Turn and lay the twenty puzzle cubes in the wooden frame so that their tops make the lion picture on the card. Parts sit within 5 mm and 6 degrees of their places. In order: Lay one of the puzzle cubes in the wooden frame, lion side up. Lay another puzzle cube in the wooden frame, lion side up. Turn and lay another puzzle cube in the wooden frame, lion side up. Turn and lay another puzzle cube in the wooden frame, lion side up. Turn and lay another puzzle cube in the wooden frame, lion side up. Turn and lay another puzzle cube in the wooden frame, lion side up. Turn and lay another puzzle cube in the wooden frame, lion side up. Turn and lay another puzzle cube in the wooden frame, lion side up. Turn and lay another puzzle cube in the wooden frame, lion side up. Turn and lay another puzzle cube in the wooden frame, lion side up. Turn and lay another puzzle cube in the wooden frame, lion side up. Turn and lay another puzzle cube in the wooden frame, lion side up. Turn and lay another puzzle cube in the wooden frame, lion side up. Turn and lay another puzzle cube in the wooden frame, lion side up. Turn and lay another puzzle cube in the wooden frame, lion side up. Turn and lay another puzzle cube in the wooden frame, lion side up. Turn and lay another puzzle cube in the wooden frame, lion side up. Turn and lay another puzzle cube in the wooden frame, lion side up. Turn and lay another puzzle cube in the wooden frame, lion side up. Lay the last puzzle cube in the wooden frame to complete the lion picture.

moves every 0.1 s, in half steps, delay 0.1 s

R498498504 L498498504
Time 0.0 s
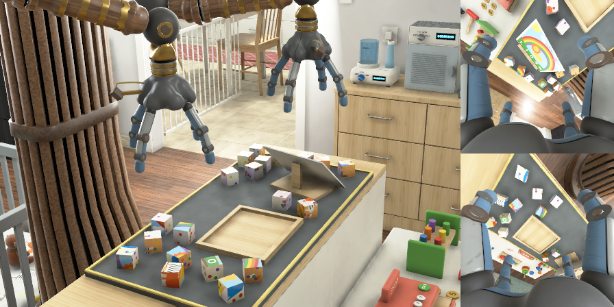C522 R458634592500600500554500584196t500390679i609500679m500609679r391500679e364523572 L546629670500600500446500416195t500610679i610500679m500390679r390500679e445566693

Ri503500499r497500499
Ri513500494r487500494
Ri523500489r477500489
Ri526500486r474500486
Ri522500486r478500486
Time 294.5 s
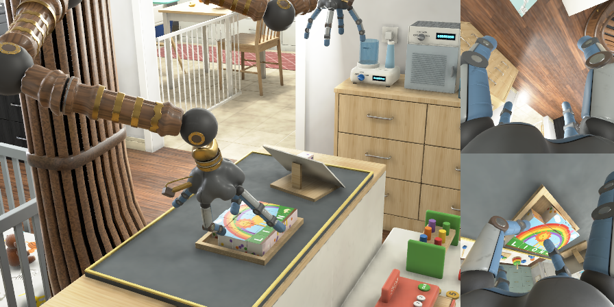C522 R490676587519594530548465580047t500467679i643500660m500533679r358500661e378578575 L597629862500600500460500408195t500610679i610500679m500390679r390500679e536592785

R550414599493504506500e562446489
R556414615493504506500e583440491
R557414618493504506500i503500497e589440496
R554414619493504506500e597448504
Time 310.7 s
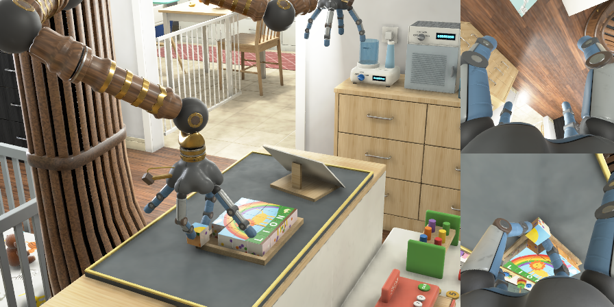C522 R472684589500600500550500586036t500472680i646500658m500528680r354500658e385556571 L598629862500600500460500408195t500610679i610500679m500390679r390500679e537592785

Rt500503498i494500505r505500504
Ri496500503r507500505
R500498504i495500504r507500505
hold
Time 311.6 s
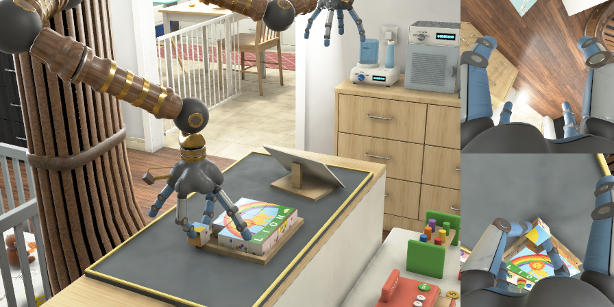C522 R472684589500600500550500586036t500472679i634500667m500528679r368500668e385555571 L598629862500600500460500408195t500610679i610500679m500390679r390500679e537592785

R499444502504514500500i499500501r501500500e492468499
R501450503508530497500e489478500
R502468501511552494500
R502488501515574491500t500504498i502500499
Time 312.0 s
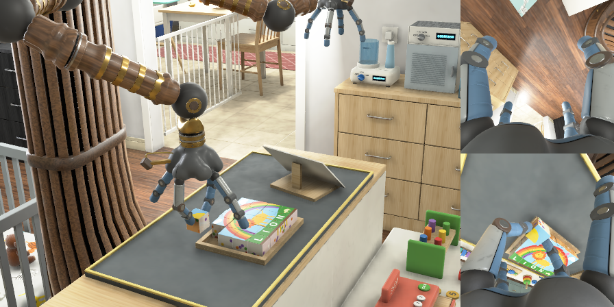C522 R472673589502600503564496577036t500472679i634500668m500528679r369500668e380551571 L598629862500600500460500408195t500610679i610500679m500390679r390500679e537592785

R503500503516584485500e447542505
R502502505515586482500i504500497
R501500507511584481500e440542510
R500500509508580482500
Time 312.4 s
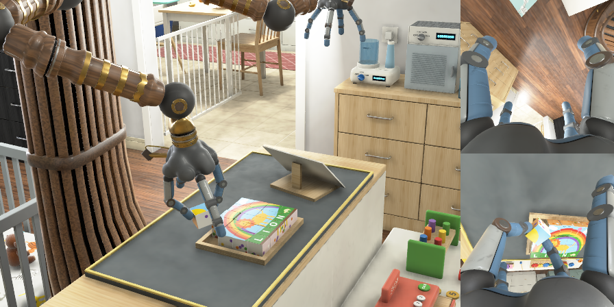C522 R474673590517598509596481522036t500473679i636500666m500528679r369500668e366559573 L598629862500600500460500408195t500610679i610500679m500390679r390500679e537592785

R501500512504574482500
R502502510502572481500
R502504510499566482500
R501506507497550488500
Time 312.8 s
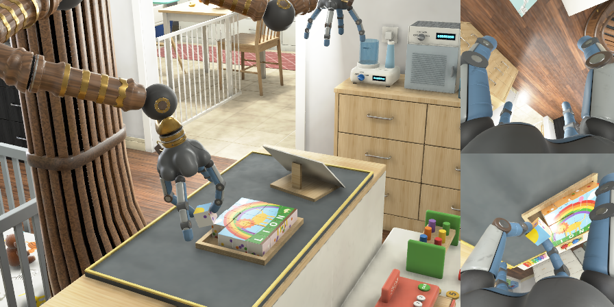C522 R475673591532595497589469467036t500473679i638500665m500528679r369500668e354573578 L598629862500600500460500408195t500610679i610500679m500390679r390500679e537592785

R502504505497532492500e492546514
hold
R498500504499504497500
hold
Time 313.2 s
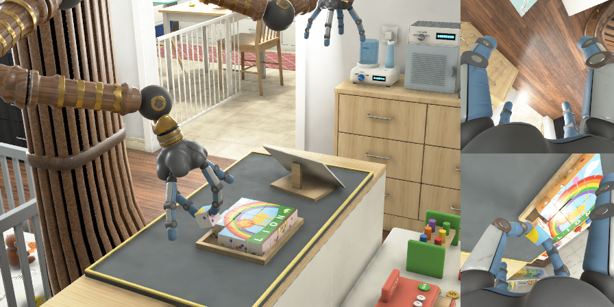C522 R476674592535593489579464451036t500473679i638500665m500528679r369500668e352579580 L598629862500600500460500408195t500610679i610500679m500390679r390500679e536592785

hold
hold
hold
hold
R500508500499496502500
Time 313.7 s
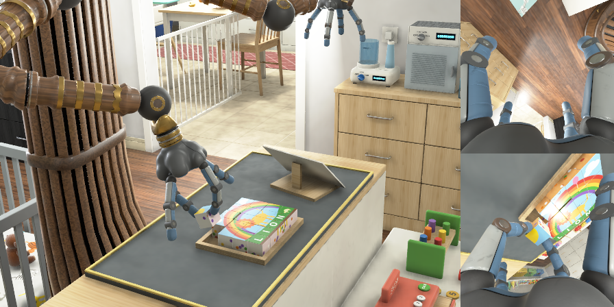C522 R475674592536593489579463450036t500473679i638500665m500528679r369500668e351580580 L598629862500600500460500408195t500610679i610500679m500390679r390500679e536592785

R500520500498492504500
R503526503
R504526506
R506522505
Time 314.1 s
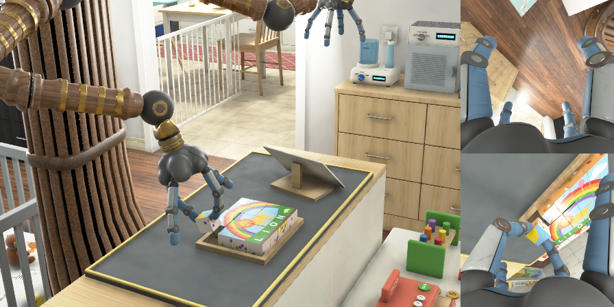C522 R476678592535593489581465453036t500473679i638500665m500528679r369500668e354581580 L598629862500600500460500408195t500610679i610500679m500390679r390500679e536592785

R507516503
R505514504
R501512503
R499508502
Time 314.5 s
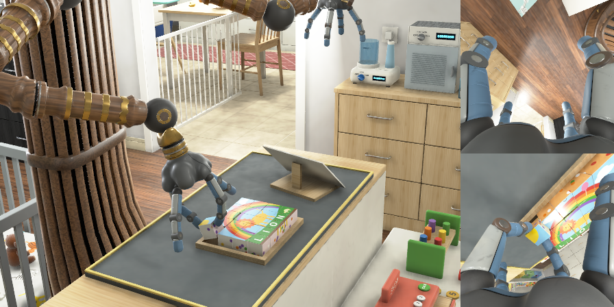C522 R478683593535593490581465453036t500473679i638500665m500528679r369500668e356585581 L598629862500600500460500408195t500610679i610500679m500390679r390500679e536592785

R497506501
R497504503
R497502503t500503499m500497499
Rt500501500m500499500
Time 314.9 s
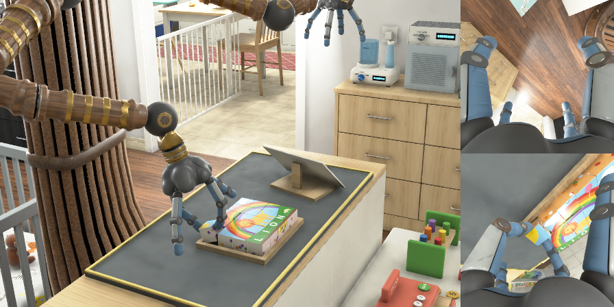C522 R477685593535593489581464453036t500473679i638500665m500528679r369500668e355586581 L598629862500600500460500408195t500610679i610500679m500390679r390500679e536592785

R499500502t500499500m500501500
R499500502t500499500m500501500
Rt500498499m500502499e513494495
Rt500497500m500502500
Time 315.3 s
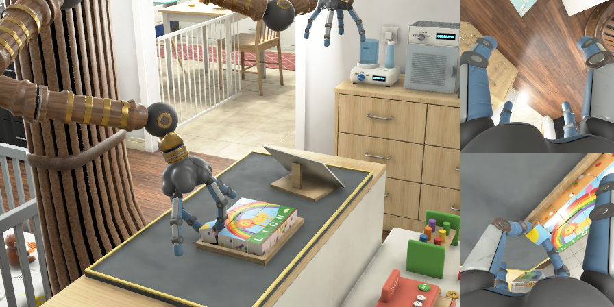C522 R478685593535593489581464453039t500471679i638500665m500530680r369500668e356585581 L598629862500600500460500408195t500610679i610500679m500390679r390500679e536592785

Rt500496500m500504500
Rm500503500
hold
hold
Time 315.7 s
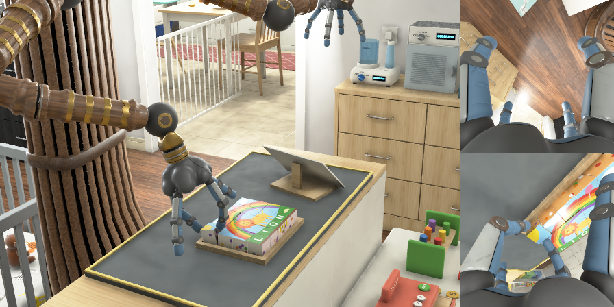C522 R478685593535593489581465453046t500468679i638500665m500533679r369500668e356585581 L598629862500600500460500408195t500610679i610500679m500390679r390500679e536592785

Ri503500497r494500496
Ri505500495r490500493
R501498498r490500493
R506498496i509500492r492500494
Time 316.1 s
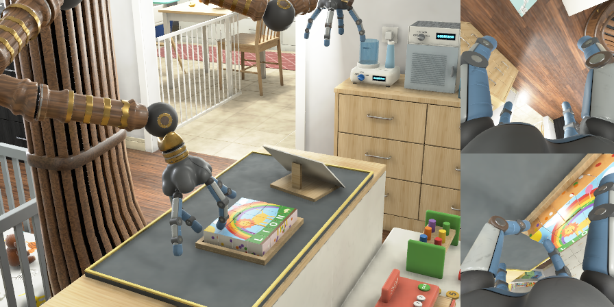C522 R478685593535593489581465453047t500467679i638500665m500534679r362500664e356585580 L598629862500600500460500408195t500610679i610500679m500390679r390500679e536592785

R511498494i508500493r494500496
R511498494r496500497
R510498493i503500497
R506498496500500500500i503500497
